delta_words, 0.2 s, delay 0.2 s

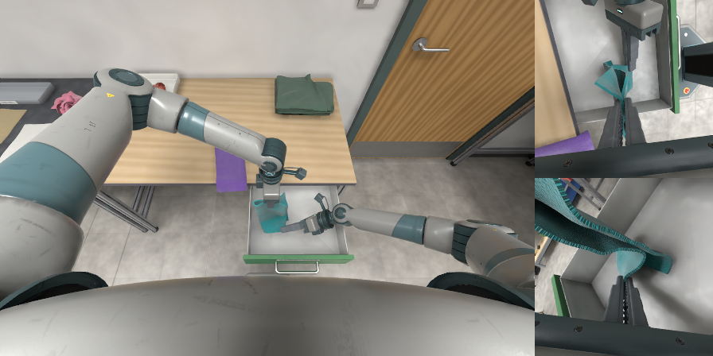R 70 882 264, -76 65 0, 58 68 45, 3. L 11 712 307, 0 100 -8, 1 -8 -100, 5. Base. Head 0 60. Camera 1609, 0 87 50, 100 0 0

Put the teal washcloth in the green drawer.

R down 3 away 9 tipnear 8 cw 7 tipright 1 close 2 L right 1 down 25 away 22 tipnear 3 close 5 B500500500
